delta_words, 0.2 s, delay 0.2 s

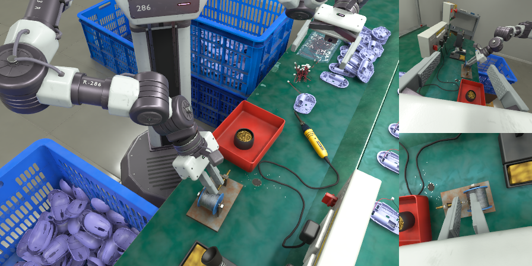R 49 665 383, 46 85 -27, -50 -1 -87, 20. L 277 428 599, -54 19 -82, -84 -2 55, 104. Camera 742, 1 77 64, 100 -1 0

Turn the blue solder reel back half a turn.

R right 5 down 5 away 9 tipaway 0 open 1 L right 0 tipaway 0
